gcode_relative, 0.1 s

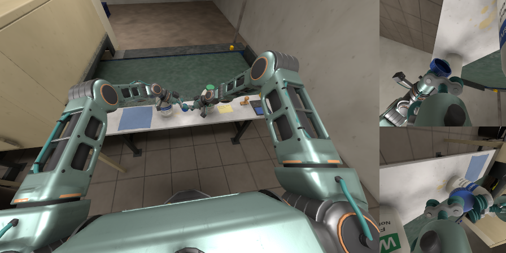R 663 -83 113, 32 61 -72, -28 79 55, 0. L 662 -39 156, 1 -76 -65, 100 7 -7, 40. Camera 120 -10 726, 55 -7 -83, -13 -99 0

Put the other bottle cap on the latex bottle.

T2 G91 G1 X0.4 Y-0.3 Z0.6 A-0.4 B0.2 C-0.1 S40.0
